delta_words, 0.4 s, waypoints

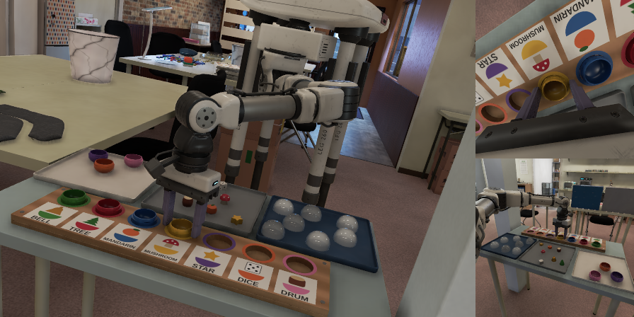R -43 378 672, 0 100 0, -89 0 46, 56. Base. Camera 411, 6 32 95, 98 -17 0

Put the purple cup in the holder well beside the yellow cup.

R left 12 up 24 away 14 open 3 B500500500
